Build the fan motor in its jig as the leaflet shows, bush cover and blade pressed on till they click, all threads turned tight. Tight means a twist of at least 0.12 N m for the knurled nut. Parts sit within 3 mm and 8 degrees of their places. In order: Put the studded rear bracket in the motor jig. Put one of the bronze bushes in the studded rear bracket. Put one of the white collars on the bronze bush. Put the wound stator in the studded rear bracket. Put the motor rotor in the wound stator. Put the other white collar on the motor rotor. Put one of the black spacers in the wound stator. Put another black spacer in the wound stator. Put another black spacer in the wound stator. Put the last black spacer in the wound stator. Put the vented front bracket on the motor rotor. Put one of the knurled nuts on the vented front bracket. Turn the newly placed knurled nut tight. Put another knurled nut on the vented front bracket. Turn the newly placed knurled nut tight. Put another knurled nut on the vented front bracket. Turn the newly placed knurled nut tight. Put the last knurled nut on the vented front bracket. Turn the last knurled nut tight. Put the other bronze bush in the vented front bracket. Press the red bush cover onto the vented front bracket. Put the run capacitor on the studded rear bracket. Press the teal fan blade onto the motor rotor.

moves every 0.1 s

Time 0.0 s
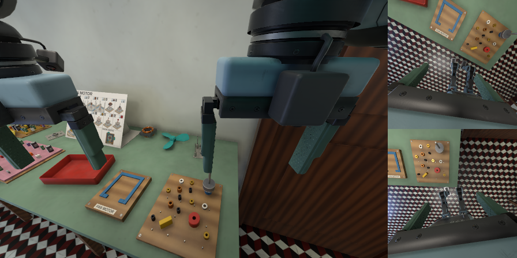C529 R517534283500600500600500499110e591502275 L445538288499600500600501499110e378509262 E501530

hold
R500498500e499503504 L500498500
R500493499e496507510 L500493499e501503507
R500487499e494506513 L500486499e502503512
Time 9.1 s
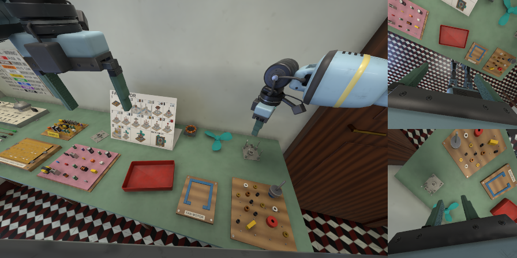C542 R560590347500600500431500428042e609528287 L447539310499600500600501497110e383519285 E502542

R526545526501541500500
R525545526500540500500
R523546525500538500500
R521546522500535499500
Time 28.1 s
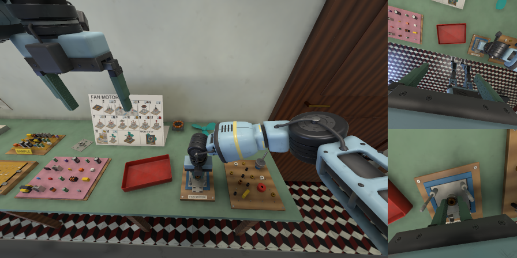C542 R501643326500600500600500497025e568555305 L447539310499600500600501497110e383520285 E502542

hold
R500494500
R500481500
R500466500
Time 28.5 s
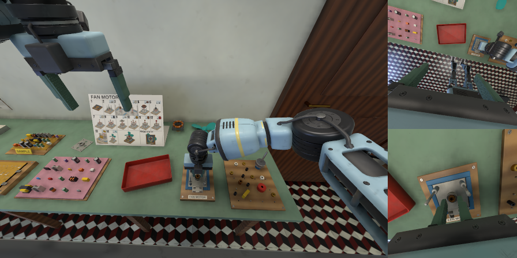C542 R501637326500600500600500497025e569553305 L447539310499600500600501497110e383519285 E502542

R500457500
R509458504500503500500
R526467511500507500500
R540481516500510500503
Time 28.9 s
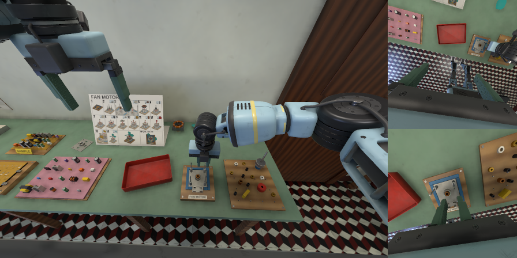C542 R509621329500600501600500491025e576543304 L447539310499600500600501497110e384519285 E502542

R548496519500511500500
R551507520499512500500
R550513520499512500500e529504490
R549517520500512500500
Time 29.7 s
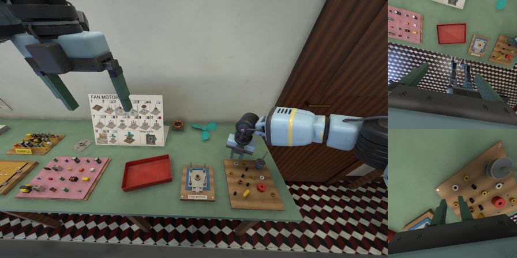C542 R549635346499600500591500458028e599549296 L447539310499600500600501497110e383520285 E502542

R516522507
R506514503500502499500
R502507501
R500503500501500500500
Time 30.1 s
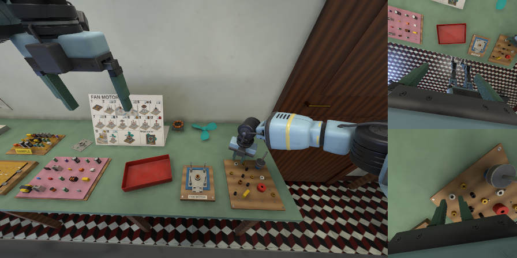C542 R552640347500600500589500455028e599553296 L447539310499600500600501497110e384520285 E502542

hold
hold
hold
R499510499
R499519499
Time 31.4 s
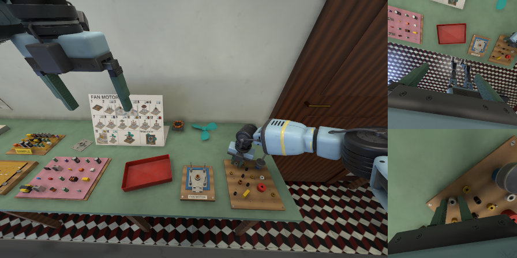C542 R552648347500600500590500456021e598558296 L447539310499600500600501497110e383520285 E502542

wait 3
R500500500500500500494
hold
hold
R500496500
R499489500
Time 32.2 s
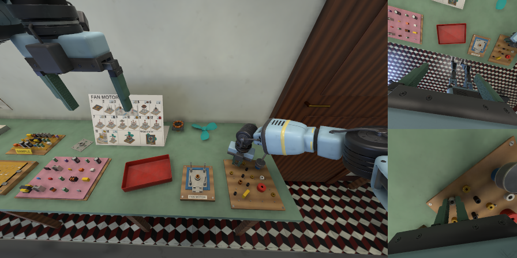C542 R551647347500600500590500456017e598557296 L447539310499600500600501497110e383520285 E502542

R491478497500498500500e500484501
R482468493500495500500
R472466489500493500500
R465470485499492500500
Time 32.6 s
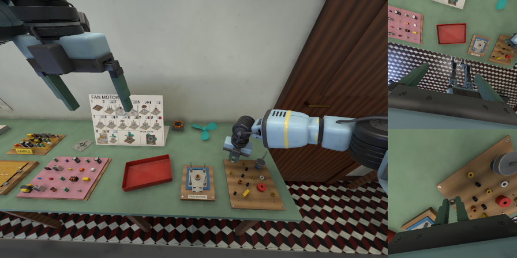C542 R542634343500600501593500463017e597550297 L447540310499600500600501497110e383520285 E502542

R460472485499491500500
R459475484499490500500
R457479482500489500500
R456481482500489500500e475487509
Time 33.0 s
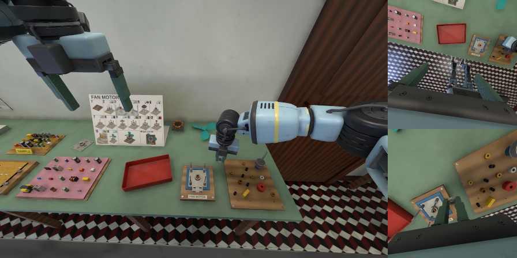C542 R524624336500600500598500478017e590544300 L447540310499600500600501497110e383520285 E502542

R456484482500489500500
R455489483500489500500
R457501483500490501500
R464515485500491501500
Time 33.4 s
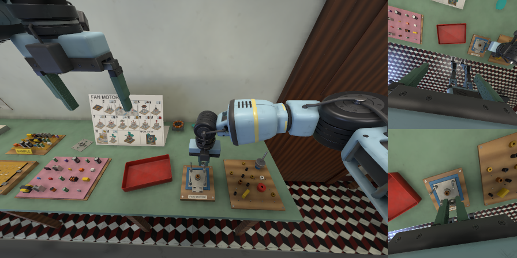C542 R505621327500600500600500494017e576542304 L447539310499600500600501497110e384519285 E502542

R479528491500494500500
R493534498
R500529500
R501518500
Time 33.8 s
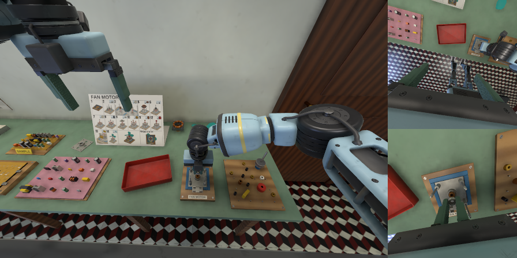C542 R501634326500600500600500497017e570550305 L447539310499600500600501497110e383520285 E502542

R500510500
R500505500
hold
hold
R500507500
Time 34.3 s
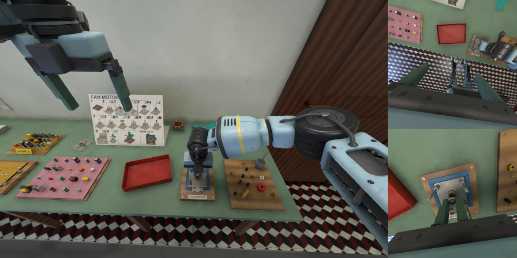C542 R501636326500600500600500497017e570552305 L447539310499600500600501497110e383520285 E502542

R500514501
R499512500
R499506500
hold
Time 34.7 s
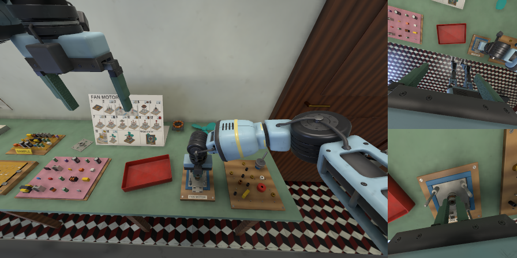C542 R501640326500600500600500497017e569554305 L447539310499600500600501497110e383520285 E502542

hold
R500500500500500500510
R500500500500501500508
hold
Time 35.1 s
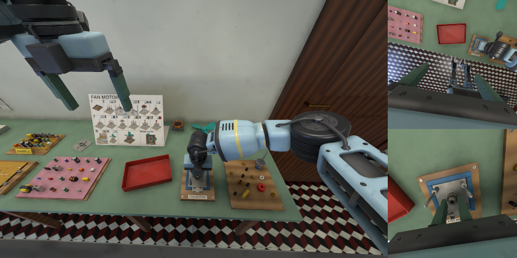C542 R501640326500600500600500497025e569555305 L447539310499600500600501497110e383520285 E502542

R500500500500500500500
R500498500
R500489500e501490501
R500478500e503483501
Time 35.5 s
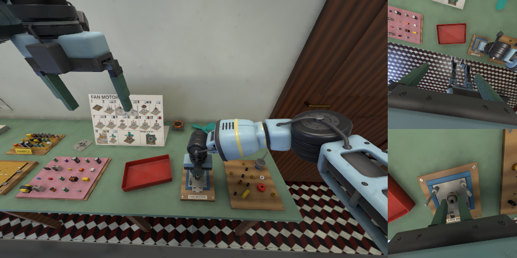C542 R501638326500600500600500497025e569553305 L447539310499600500600501497110e383520285 E502542

R500467500
R503460501
R517460505500503500500
R533465508499506500540
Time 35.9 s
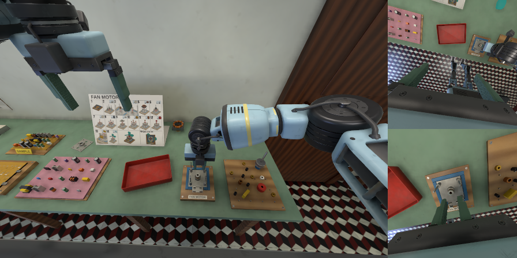C542 R504622327500600501600500495025e574543304 L447539310499600500600501497110e384519285 E502542

R545474511499508500540
R550482512500508500540
R552487513500509500540e539490485
R552489513500509500539e537491483
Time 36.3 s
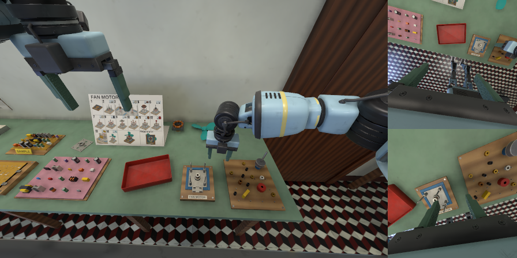C542 R525613332500600500598500482069e592537299 L447539310499600500600501497110e383520285 E502542

R553491513500509500500e535495482
R554493513499509499500e532498482
R554495513500510499500e529499482
R553496513500510500500e527500482
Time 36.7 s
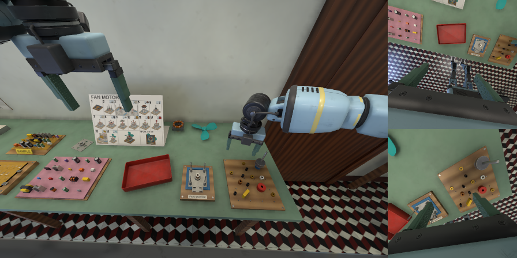C542 R549610339500600500595500468094e607536291 L447540310499600500600501497110e383520285 E502542

R553498513500509500500e524502483
R553500513500509499500e521502483
R554502514500509499500
R552506513500509500500
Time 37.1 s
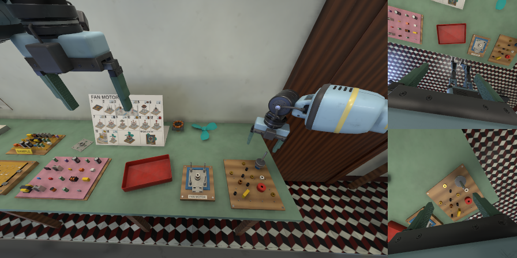C542 R573609345500600500590500456094e616537283 L447539310499600500600501497110e383520285 E502542

R543516510500508500500
R532519508500506500500
R517513505
R506504502
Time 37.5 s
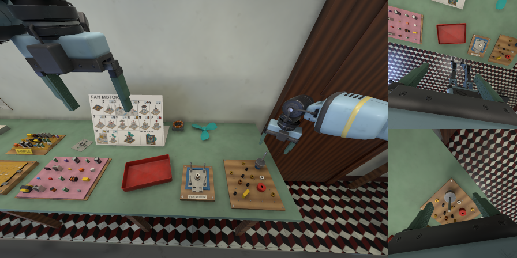C542 R587616348499600500585500448094e619542281 L447540310499600500600501497110e383520285 E502542

hold
hold
B501500501
B504501508
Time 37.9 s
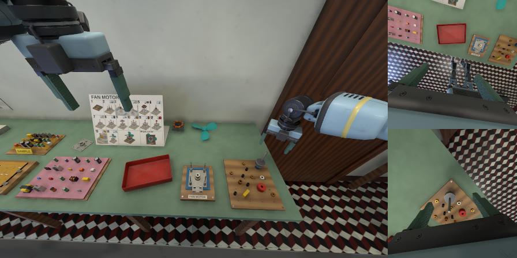C542 R587616349500600500585500448094e619542281 L447539310499600500600501497110e383520285 E502542

B511504520
B519508535
B526511548
B532514558
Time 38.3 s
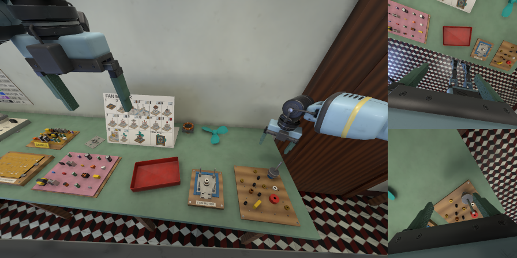C542 R587616349499600500585501448094e619542281 L447539310499600500600501497110e383520286 E502542

B536516565
B538517570
B538517572
B537516570
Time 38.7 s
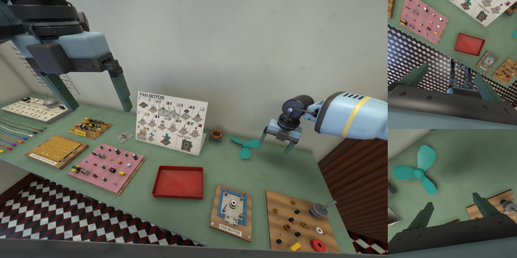C542 R587616349499600500585500448094e619542281 L447540310499600500600501497110e383520285 E502542

B534515565
B530513556
B525511545
B518508533
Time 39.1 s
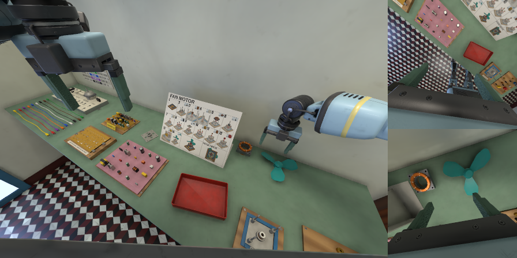C542 R587616349500600500585500448094e620542281 L447540310499600500600501497110e384520285 E502542

B510504519
hold
hold
hold
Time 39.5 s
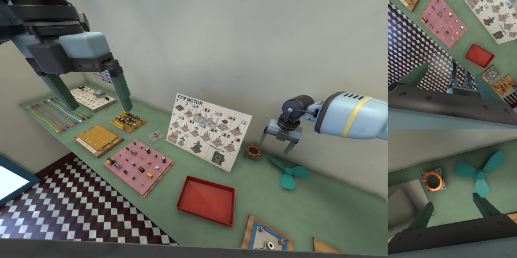C542 R587616349500600500585500448094e619542281 L447540310499600500600501497110e383520285 E502542

hold
hold
hold
hold
